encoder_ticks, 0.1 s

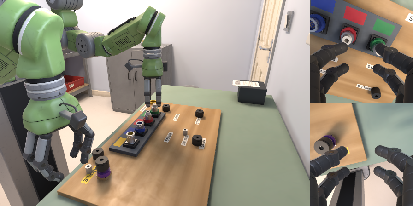R joints 12 -34 96 49 122 145 -146, 444 -273 108, 0 0 -100, -24 -97 0, 40, tips 18 -28 147, 18 28 147, -18 28 147, -18 -28 146. L joints -15 -14 84 42 58 -145 2, 495 89 107, 0 0 -100, -33 94 0, 40, tips 18 28 147, 18 -28 147, -18 -28 147, -18 27 146. Torso joints 731. Base. Camera 729 -501 374, -33 85 -40, 94 35 -2
2181,1663,3145,2605,3439,3699,389,40,18,-28,147,18,28,147,-18,28,147,-18,-28,146,1882,1888,2999,2528,2708,394,2071,40,18,28,147,18,-28,147,-18,-28,147,-18,27,146,731,0,0,2048

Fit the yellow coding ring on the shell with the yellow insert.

2181,1663,3145,2605,3439,3698,389,40,18,-28,147,18,28,147,-18,28,147,-18,-28,147,1953,1804,3029,2592,2725,373,1982,40,18,28,147,18,-28,147,-18,-27,146,-18,28,146,731,0,0,2048
